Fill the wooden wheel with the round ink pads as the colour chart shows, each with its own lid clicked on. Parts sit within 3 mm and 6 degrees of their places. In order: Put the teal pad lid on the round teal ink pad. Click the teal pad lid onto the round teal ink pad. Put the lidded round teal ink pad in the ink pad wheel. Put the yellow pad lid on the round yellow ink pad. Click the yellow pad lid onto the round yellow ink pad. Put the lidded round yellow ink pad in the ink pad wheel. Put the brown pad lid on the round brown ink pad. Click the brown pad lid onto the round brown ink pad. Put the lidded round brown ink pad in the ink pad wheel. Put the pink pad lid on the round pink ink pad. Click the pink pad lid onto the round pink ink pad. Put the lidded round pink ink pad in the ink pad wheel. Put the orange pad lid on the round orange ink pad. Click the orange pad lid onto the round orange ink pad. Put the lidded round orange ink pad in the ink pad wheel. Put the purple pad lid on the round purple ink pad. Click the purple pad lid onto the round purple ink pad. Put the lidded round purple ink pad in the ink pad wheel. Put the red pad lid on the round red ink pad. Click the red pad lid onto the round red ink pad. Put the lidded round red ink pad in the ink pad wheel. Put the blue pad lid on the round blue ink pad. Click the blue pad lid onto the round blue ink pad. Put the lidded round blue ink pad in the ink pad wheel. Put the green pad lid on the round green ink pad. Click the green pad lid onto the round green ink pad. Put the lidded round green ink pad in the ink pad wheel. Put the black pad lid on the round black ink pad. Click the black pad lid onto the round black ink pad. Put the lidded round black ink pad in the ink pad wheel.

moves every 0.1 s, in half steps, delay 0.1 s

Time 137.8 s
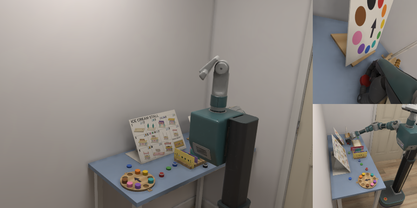C516 R603726751501600501540498592016t517525607i517568608m506544574r490540566l479539560e638645664

Rt500500498i501496497m500500497r500500498l500500498
R497498495t500504497i501494496r500500497
R498482493m500500497l501500497
R496460492500496500500t500507498i501492497m500500497r500500497
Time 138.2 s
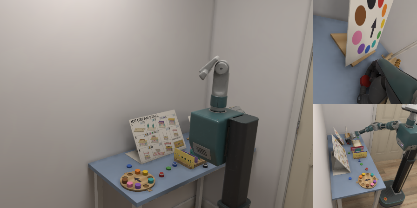C516 R603726751501600501540499592017t517524606i518567607m506544572r490540564l479539558e639645664

R493440486500492500500i501491497m500500497r500500497l501501497
R483424473500486500500m500500497r500500497
R471412457500480500500m500500497r500500497l500500498
R456414440500478500500m500500497r500500497l500500498
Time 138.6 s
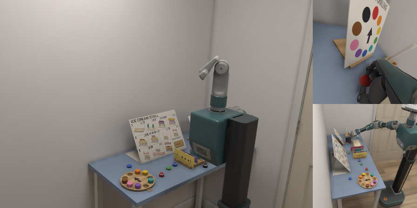C516 R601713748501600501533499594016t517525606i517568608m507544568r491540560l479540555e647637662

R447426427500478500500e536458491
R439442418497478500500m500500497r499501498l500501498e528464492
R435454412497478500500
R432466410497478500500
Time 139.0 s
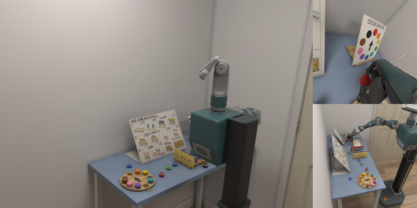C516 R592700736501600502520498598016t517525606i517568608m507544565r490540558l479540553e652631661

R432474407500478500500m500501499r500501499l500501499
R430480405500478500500
R430486405500478500500
R429490407499478502500r500502499
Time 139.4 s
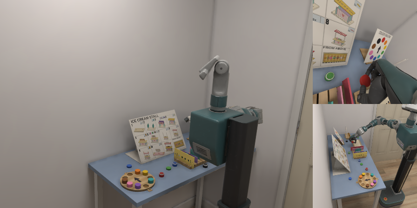C516 R576694715500600502503498600017t517525606i517568608m507545563r490541557l478541551e653631660

R430492405497478500500
R430496405498478499500e473524511
R429498404500478500500e466526513
R428500406500478500500
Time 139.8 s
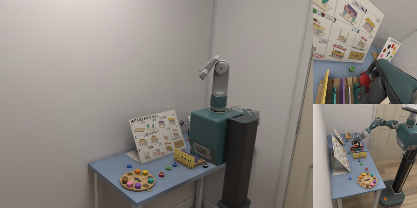C516 R562693696500600501487499599017t517525606i517568608m507545563r490543556l478541551e647636662

R430502405500478500500
R430506405500478500500
R430508405500478500500
R430512405498478499500e434544507
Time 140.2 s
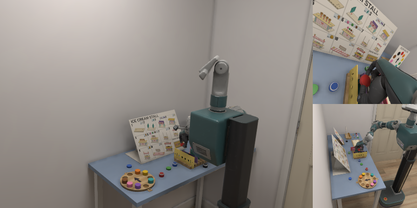C516 R547693677500600502472498596017t517525606i517568608m507545563r490543556l478541551e636645664

R432514407497478500500e431540505
R431518408499478502500e428544499
R432524410500478500500e425550493
R434534411500478500500e426548485
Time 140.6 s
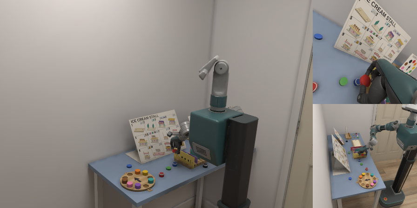C516 R535696661500600501459499591017t517525606i517568608m507545563r490543556l478541551e625652665

R439546418500480500500e436546480
R450554432500482500500e453538479
R464556449500484500500e471530481
R479550469500486500500
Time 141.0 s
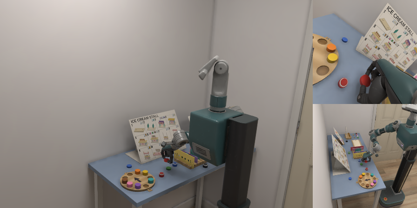C516 R522706643500600501445499584017t517525606i517568608m507545563r490543556l478541551e609663660

R492540485499490502500
R498526493
hold
R500502497502500501500
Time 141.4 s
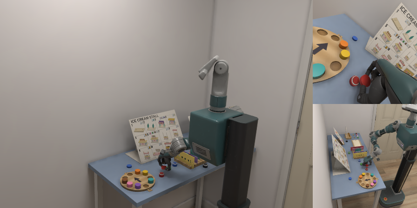C516 R520714640500600500441499580017t517525606i517568608m507545563r490543556l478541551e610665659

hold
hold
hold
R490508494
R481518489
